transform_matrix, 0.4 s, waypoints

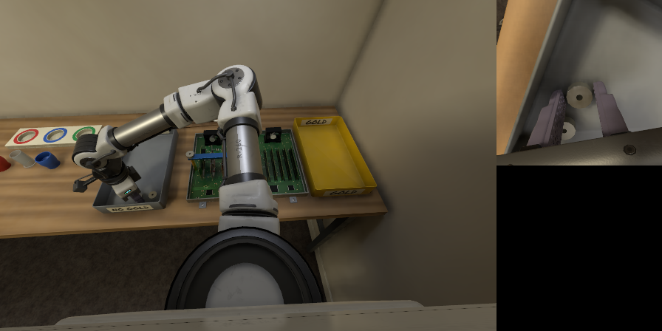R 540 349 842, -1 1 -100, 76 65 0, 32. Base. Head -2 54. Camera 243 -3 1410, 58 -2 -81, -4 -100 0
matrix: -0.649 0.761 -0.009 0.540 0.761 0.649 0.010 0.349 0.013 0.000 -1.000 0.842; gripper: 0.032
base: 0.000 0.000 0.000
head: -0.039 0.951

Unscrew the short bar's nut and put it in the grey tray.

matrix: -0.625 0.780 -0.009 0.544 0.780 0.625 0.009 0.343 0.013 -0.001 -1.000 0.866
